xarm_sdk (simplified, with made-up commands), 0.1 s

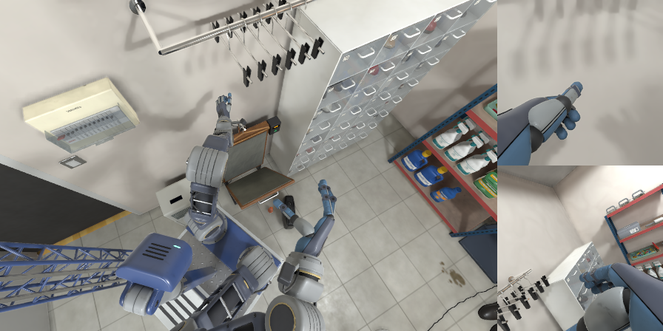R 368 -100 1578, 50 85 -16, 87 -50 4, 81, tips 13 -10 103, 18 89 104, 3 90 105, -11 90 102. L 667 384 1163, 77 16 -62, -19 -86 -46, 0, tips 54 -80 67, 20 -68 88, 4 -71 94, -11 -66 89. Camera 215 -95 2008, 29 25 -92, 63 -78 -1
right.set_servo_cartesian([367.7, -100.4, 1578.4, 166.9, -80.7, 73.1])
right.set_gripper_position(850)
right.move_thumb(12.5, -10.3, 103.3)
right.move_index(17.8, 89.0, 104.3)
right.move_middle(3.3, 89.6, 105.3)
right.move_ring(-10.6, 89.9, 102.2)
left.set_servo_cartesian([666.9, 384.0, 1162.9, -143.1, -39.3, -38.1])
left.set_gripper_position(0)
left.move_thumb(53.8, -80.2, 66.9)
left.move_index(19.7, -68.1, 88.3)
left.move_middle(4.1, -70.6, 93.8)
left.move_ring(-11.2, -66.0, 88.9)

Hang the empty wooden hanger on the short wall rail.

right.set_servo_cartesian([367.9, -100.3, 1578.3, 166.6, -80.7, 73.5])
left.set_servo_cartesian([668.1, 387.1, 1110.6, -142.6, -35.4, -35.4])
left.move_thumb(54.2, -80.4, 67.1)
left.move_index(19.8, -68.4, 88.6)
left.move_middle(4.1, -71.0, 93.8)
left.move_ring(-11.3, -66.5, 89.5)
